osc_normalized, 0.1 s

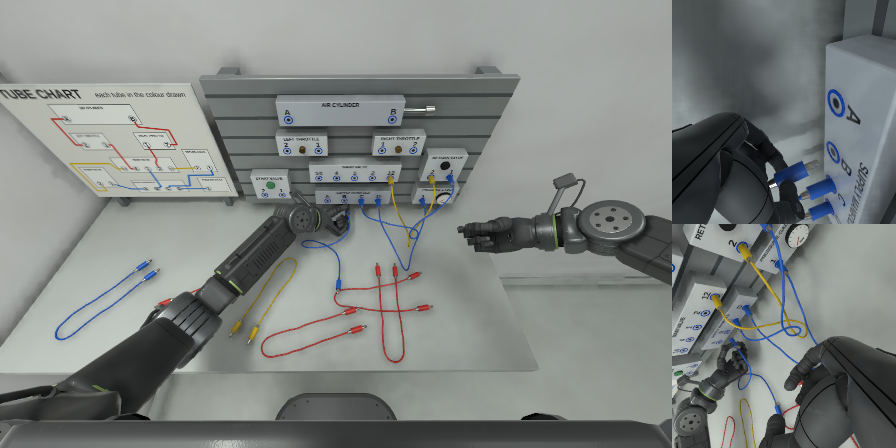R 428 -243 220, 5 100 -7, 51 -9 -86, 15, tips 14 20 90, 14 58 91, 5 36 62, -8 34 55, -18 32 50. L 609 -43 63, 53 -85 0, 0 0 100, 1, tips 15 -29 90, 15 -48 91, 5 -37 53, -9 -35 47, -18 -35 43. Base. Head 0 52. Camera 129 -2 613, 62 0 -78, 0 -100 0

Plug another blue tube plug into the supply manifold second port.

[0.000, 0.000, 0.000, 0.000, 0.000, 0.000, 0.63, 0.000, 0.000, 0.000, 0.000, 0.000, 0.000, 0.000, 0.000, 0.000, 0.000, 0.000, 0.000, 0.000, 0.000, 0.000, -0.002, 0.000, -0.001, 0.001, 0.003, -0.004, 1.00, 0.000, 0.000, 0.000, 0.000, 0.000, 0.000, 0.000, 0.000, 0.000, 0.000, 0.000, 0.000, 0.000, 0.000, 0.000, 0.000, 0.000, 0.000, 0.000, 0.000]
